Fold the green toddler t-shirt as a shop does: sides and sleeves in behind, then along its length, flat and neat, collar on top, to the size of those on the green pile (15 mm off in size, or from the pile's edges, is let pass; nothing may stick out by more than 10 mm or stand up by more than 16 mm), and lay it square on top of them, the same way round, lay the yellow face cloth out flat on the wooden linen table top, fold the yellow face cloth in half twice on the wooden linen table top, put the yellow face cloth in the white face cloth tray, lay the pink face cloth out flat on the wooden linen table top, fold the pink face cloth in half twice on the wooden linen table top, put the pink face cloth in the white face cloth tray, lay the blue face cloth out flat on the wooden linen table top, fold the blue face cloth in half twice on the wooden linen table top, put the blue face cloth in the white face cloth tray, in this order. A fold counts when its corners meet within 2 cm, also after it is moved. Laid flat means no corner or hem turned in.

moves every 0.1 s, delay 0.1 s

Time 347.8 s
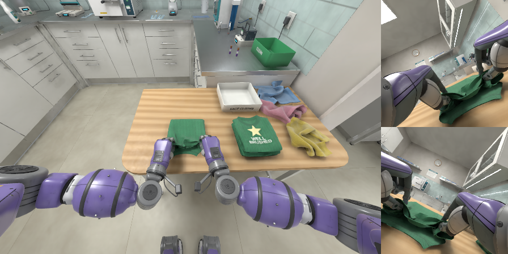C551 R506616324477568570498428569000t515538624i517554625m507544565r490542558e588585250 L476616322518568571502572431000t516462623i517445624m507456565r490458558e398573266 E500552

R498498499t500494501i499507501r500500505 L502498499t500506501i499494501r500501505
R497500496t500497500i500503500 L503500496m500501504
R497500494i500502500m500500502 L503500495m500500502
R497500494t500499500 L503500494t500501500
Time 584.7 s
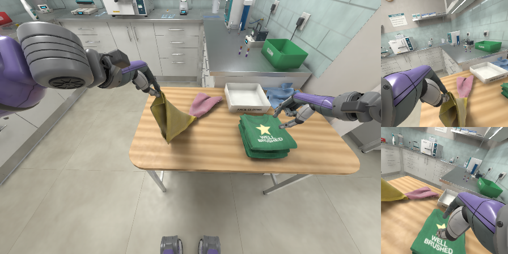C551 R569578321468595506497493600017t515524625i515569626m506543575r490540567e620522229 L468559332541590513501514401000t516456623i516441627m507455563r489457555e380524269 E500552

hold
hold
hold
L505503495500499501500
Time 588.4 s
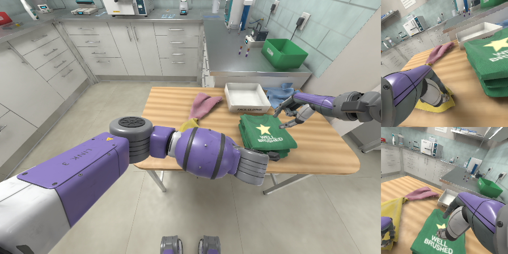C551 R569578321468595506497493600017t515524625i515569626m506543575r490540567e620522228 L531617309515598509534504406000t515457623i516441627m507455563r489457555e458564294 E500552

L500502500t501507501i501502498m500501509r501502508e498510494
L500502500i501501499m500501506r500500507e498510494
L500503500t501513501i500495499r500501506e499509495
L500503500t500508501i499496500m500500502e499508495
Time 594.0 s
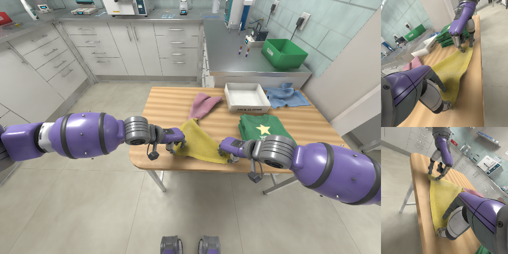C551 R530621307503600505431498572013t515527625i515566626m506543575r490540567e609561249 L480621317505600497421502439013t515473624i515433625m507456574r490460566e392551278 E500552

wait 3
R501502500 L500502500
R501503500
R500504500 L500503500
R500504500 Li499500500
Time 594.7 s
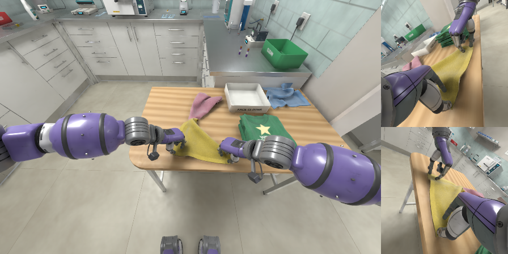C551 R531622307503600505431498572013t515527625i515566626m506543575r490540567e609561248 L480621318505600497421502439013t515473624i516433625m507456574r490460566e392551278 E500552

R500504500t500501500 L500503500
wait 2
R500503500t500504499i500497499m500500499r500500499 Lt500498500i500502500
Rt500508498i501493498m500500498r500500498 Lt501491498i501509498m500500499r500500498
Rt501512497i502489497m500500497r500500497 L500503500t502485496i503515496m500500497r500500497
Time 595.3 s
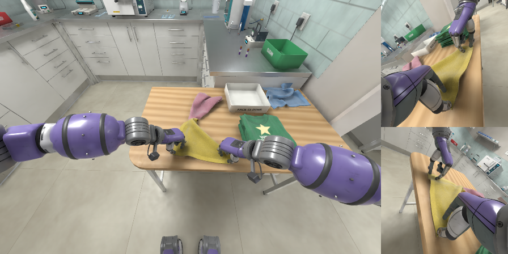C551 R531622308503600505431498572011t515528624i515565625m506543574r490540566e609561249 L480622318505600497421502439013t515473624i515434625m507456574r490460566e393551278 E500552

Rt501512497i502489497m500500497r500500497 Lt502484495i503515495r500500497
Rt502511497i502489497m500500497r500500497 Lt501489497i502510497m500500497r500500497
Rt501509497i501491497m500500497r500500497 Li500505498m500500497r500500497
R500502500m500500497r500500497 L500502500i500503499m500500497r500500497
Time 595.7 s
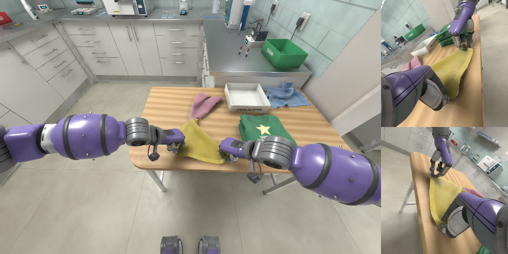C551 R530622308503600505431498572000t516538622i517556623m506543570r490540562e609562248 L480622317505600497421502439000t516458620i518448622m507456570r490460562e393551278 E500552

R500503500t501507498i501493498m500500497r500500497 Lt500498500i500502500m500500497r500500497
Rt501504499i501495499m500500497r500501497 Lt500501501i500500501m500500497r500499497
R501503500t500503500i500497500m500500497r500501497 L499503500t500503501i500498501m500500497r500499497
Rt500501500i500499500m500500497 Lt499503502i499497502
Rt500500501i500500501m500501498r500501499 Lt499504502i499496502r500499500
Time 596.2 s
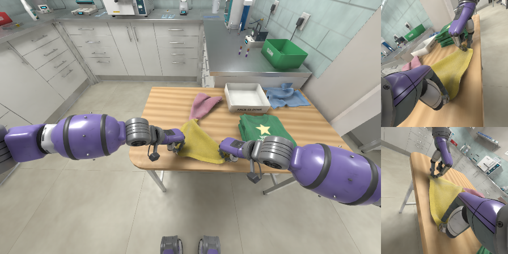C551 R530622308502600505431498572000t516538622i517556624m507543566r490541558e609562249 L481622318505600497421502439000t516459621i517447623m507456566r490459558e393552278 E500552

Rm500501500r500501501 Lm500500501r500499501
Rm500500502 Lt499506502i499495502m500501503r500500504
Rt500504499i500495499r500500502 L499503500t499507502i499494502m499500509r500502508
Rt500505498m500501500r500500499 Lt499508503i499494502
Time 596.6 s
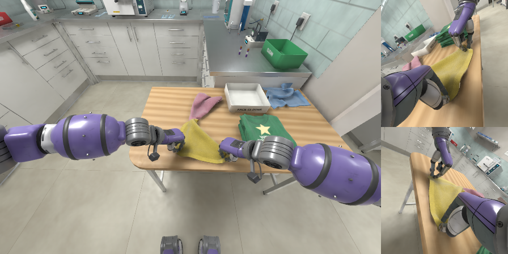C551 R530622308502600505431498572000t516538623i516556624m507544566r490542558e609562249 L481622318505600498421502439000t516460622i517445624m507457567r490459560e393552278 E500552

Rt501510497i502490497m500501499 Lt500503502i500498501
R501503500t501513496i502488495m500501498r500501498 Lt501495499i501505498m500499500r500499500
Ri502488495m500500498 L499504500t501489496i502512496m500500497r500500497
Rt501512496 L499503500r500500497
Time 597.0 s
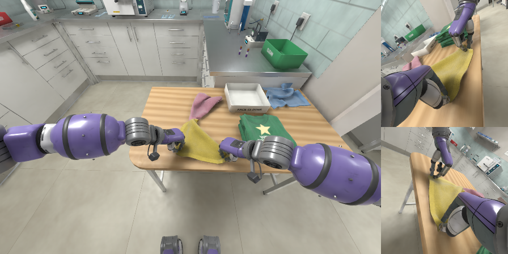C551 R530622308502600505431498572000t515538623i516556624m507545564r490543556e609562249 L480622318505600497421502439000t516458622i517448623m506456572r490460564e393551278 E500552

Rt501513495i502487495 Lt501490496i502509496m500500497r500500497
Ri502486495m500500499 Lt501490496i502510496m500500497r500500497
Rt501514495r500500499 Lm500500497
L500503500m500500497r500500497
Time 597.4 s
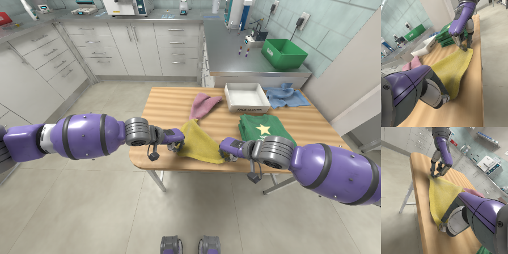C551 R530622308502600505431498572000t515538623i516556625m507545563r490543556e609562249 L480622318505600497421502439000t516458622i518448624m506456569r490460561e393551278 E500552

Lm500500497
R501504500 Lt501489496m500500497r500499497
Lm500500497
Li501511495
Lm500499498r500499499
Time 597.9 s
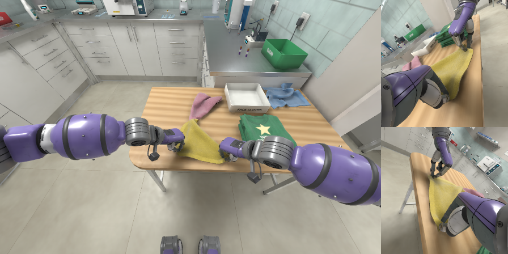C551 R530622308502600505431498572000t515538623i516556625m507545563r490543555e609562249 L480622318505600497421502439000t516458622i518448624m506456564r490459557e393552278 E500552

R501503500 Li500511495
Lr500499499
Lr500499499
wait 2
L500499501t502490496i502510496
L500498501
L500497501t501494498i501506498m500500502r500501502
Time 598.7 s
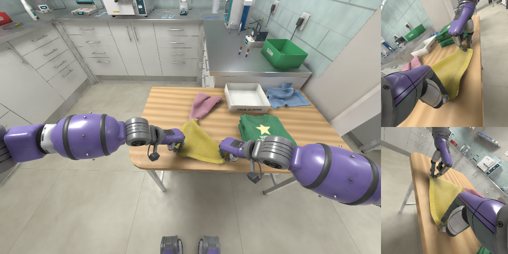C551 R530622308502600505431498572000t515538623i516556625m507545563r490543555e609562249 L480622318505600497421502439000t515457622i517448624m506455563r490457555e393551278 E500552

L499495500t500503501i499498501m500501504r500501505
L499493500t500509502i498492502m500503508r500504507
L500493500m500501508r500503507
L500493500t500510501i499490501m500500506r500501506
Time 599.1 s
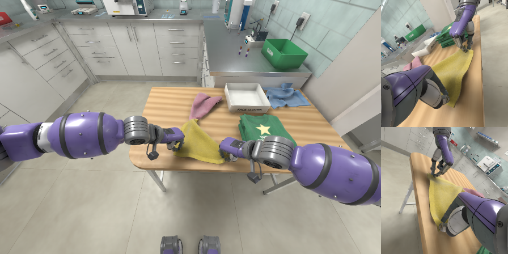C551 R530622308502600505431498572000t515538623i516556625m507545563r490543555e609562249 L480620318505600497421502439000t515461623i516445625m506457567r490459560e392550278 E500552

L500494500t500503500i500497500m500499503
L500494500t500506500i500494500m500500502
L500494499t500502500i499499500m500500501
L499493499t500507500i499493500
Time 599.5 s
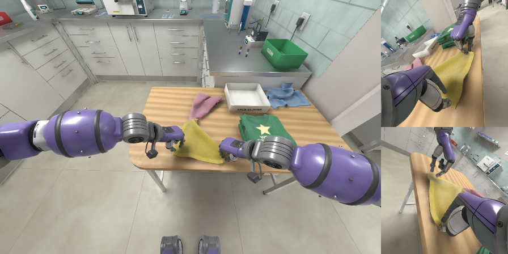C551 R530622308502600505431498572000t515538623i516556625m507545563r490543555e609562249 L480617317505600497421502439007t515469624i516437626m506457574r490460566e391549278 E500552

L499493500t500508500i499492500
hold
Li500496500
hold
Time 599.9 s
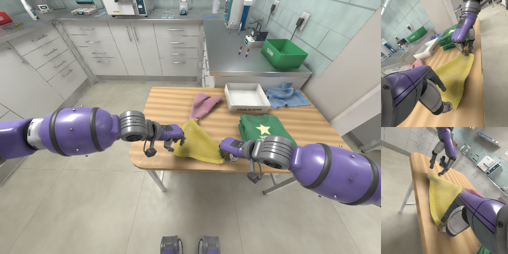C551 R530622308502600505431498572000t515538623i516556625m507545563r490543555e609562249 L480615317505600497421502439020t515477624i515429626m506457574r490460566e391548278 E500552

hold
L502504500
L504507500499501501500
L506510501
L506511501499502501500
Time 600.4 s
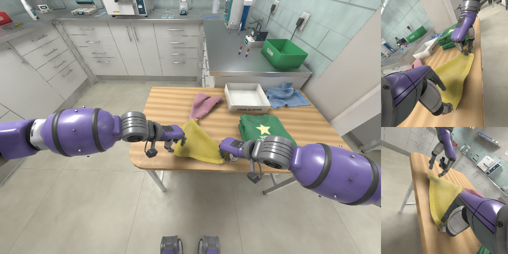C551 R530622308502600505431498572000t515538623i516556625m507545563r490543555e609562249 L480616317504600497421501439021t515478624i515428626m506457574r490460566e392549278 E500552

L506512501
L504510501
L503506500500501500500
L501502500
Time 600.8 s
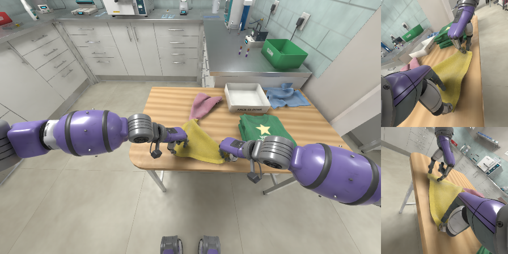C551 R530622308502600505431498572000t515538623i516556625m507545563r490543555e609562248 L483621317503600496419500441021t515478624i515428626m506457574r490460566e394551280 E500552

hold
hold
L500501500
L500503500
L500504500
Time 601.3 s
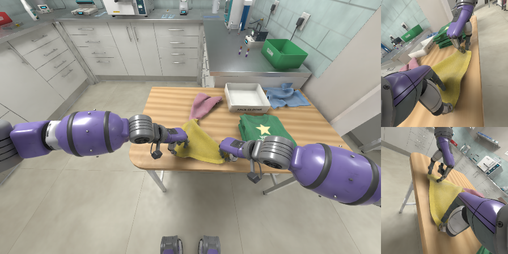C551 R530622308502600505431498572000t515538623i516556625m507545563r490543555e609562249 L483621317503600496419500441021t515478624i515428626m506457574r490460566e395552280 E500552

L501504500
L500504500
L500504500
Li500499500
hold
Li500498500
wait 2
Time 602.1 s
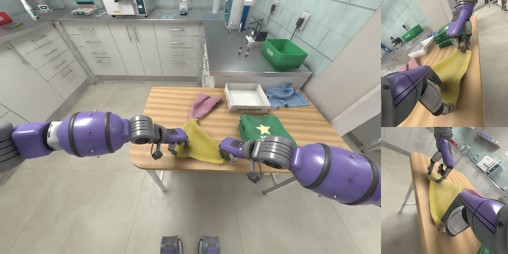C551 R530622308502600505431498572000t515538623i516556625m507545563r490543555e609562249 L483622318503600496419500441022t515479624i515428625m506457574r490460566e395552280 E500552

hold
Lt500497500i500502500
Lt501491499i501508499m500500498r500499498
Lt502484497i502514497m500500497r500500497
Lt502484496i502515496m500500497r500500497
L500504500t501489497m500500497r500500497
Lt500497500i500503500m500500497r500500497
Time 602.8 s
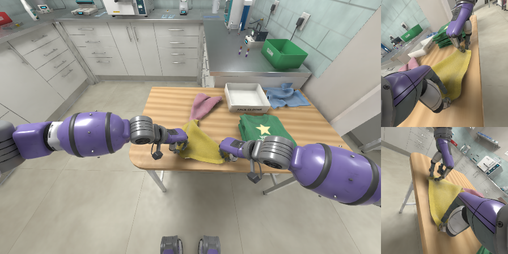C551 R530622308502600505431498572000t515538623i516556625m507545563r490543555e609562249 L483622317503600496419500441000t517464621i517442622m506457571r490460563e395552280 E500552

L500503500t499503502i499498502m500500497r500500497
Lt499505502i499496502m500500497r500500497
L499504500t499505502m500500497r500499498
Lt499505502i499496502m500499499
